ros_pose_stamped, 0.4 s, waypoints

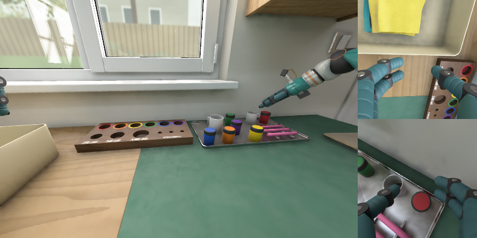R 633 -512 94, 61 35 -71, 50 -86 0, 53, tips 0 -36 146, 12 35 147, -12 34 147. L 446 264 163, 18 -1 -98, 98 0 18, 42, tips 0 30 145, 12 -29 147, -12 -29 147. Base. Head -12 22. Camera 199 -19 233, 91 -19 -37, -21 -98 0
right_pose: {position: {x: 0.6328, y: -0.5124, z: 0.0945}, orientation: {x: -0.892, y: -0.241, z: -0.370, w: 0.098}}
right_gripper: {position: 0.0533}
right_thumb: {thumb_x: 0.0000, thumb_y: -0.0358, thumb_z: 0.1456}
right_index: {index_x: 0.0115, index_y: 0.0347, index_z: 0.1469}
right_middle: {middle_x: -0.0115, middle_y: 0.0344, middle_z: 0.1469}
left_pose: {position: {x: 0.4465, y: 0.2643, z: 0.1634}, orientation: {x: 0.705, y: 0.703, z: 0.060, w: 0.065}}
left_gripper: {position: 0.0420}
left_thumb: {thumb_x: 0.0000, thumb_y: 0.0302, thumb_z: 0.1453}
left_index: {index_x: 0.0115, index_y: -0.0291, index_z: 0.1466}
left_middle: {middle_x: -0.0115, middle_y: -0.0287, middle_z: 0.1468}
base: {forward: 0.0000, left: 0.0000, turn_left: 0.000}
head: {pan: -0.209, tilt: 0.383}

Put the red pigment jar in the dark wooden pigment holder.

right_pose: {position: {x: 0.6202, y: -0.5273, z: 0.0649}, orientation: {x: -0.892, y: -0.241, z: -0.370, w: 0.098}}
right_gripper: {position: 0.0540}
right_thumb: {thumb_x: 0.0000, thumb_y: -0.0361, thumb_z: 0.1456}
right_index: {index_x: 0.0115, index_y: 0.0351, index_z: 0.1470}
right_middle: {middle_x: -0.0115, middle_y: 0.0354, middle_z: 0.1469}
left_pose: {position: {x: 0.4464, y: 0.2643, z: 0.1635}, orientation: {x: 0.705, y: 0.703, z: 0.060, w: 0.065}}
left_gripper: {position: 0.0418}
left_thumb: {thumb_x: 0.0000, thumb_y: 0.0301, thumb_z: 0.1453}
left_index: {index_x: 0.0115, index_y: -0.0296, index_z: 0.1467}
left_middle: {middle_x: -0.0115, middle_y: -0.0286, middle_z: 0.1469}
base: {forward: -0.0001, left: 0.0003, turn_left: 0.000}
head: {pan: -0.209, tilt: 0.385}
